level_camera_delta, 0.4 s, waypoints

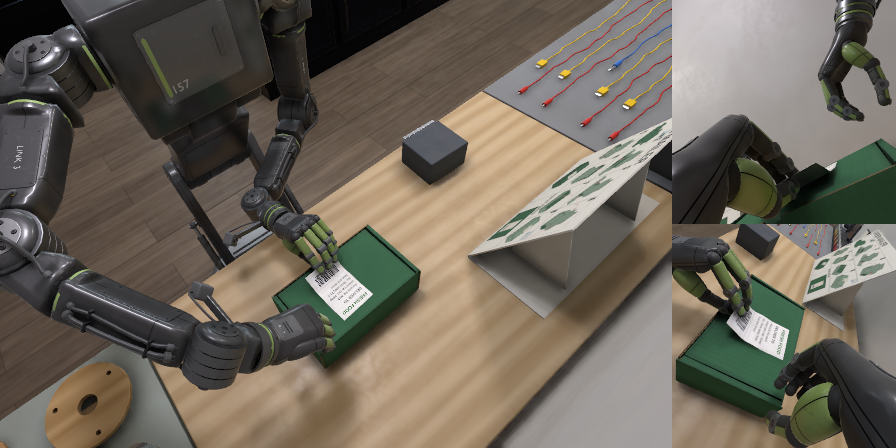R -130 675 252, -5 100 8, 82 0 57, 25, tips 15 27 124, 21 66 126, 4 67 125, -12 67 122, -27 69 109. L -99 701 405, 61 46 -64, -37 88 29, 0, tips 15 -35 123, 22 -46 124, 4 -47 125, -13 -47 122, -27 -49 110. Base. Camera 807, -8 81 58, 99 10 0

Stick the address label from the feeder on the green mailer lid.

R542507556500500500501t500500500i500500499m500501500r500501500l500501501 L501499499500505500500t501490496i498506497m500504498r500500500l500500500
